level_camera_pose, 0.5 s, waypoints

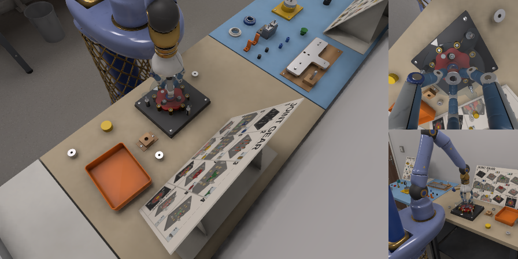R -63 573 462, -1 100 -1, 94 0 -35, 25, tips 0 -21 145, 18 10 145, -17 10 145. Base. Camera 1517, 3 88 47, 100 -3 0
R484643366499600499594500465025t500500500i500500500m500500500 B500500500

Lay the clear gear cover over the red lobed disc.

R484648366500600499594500466010t500518491i477487485m524485484
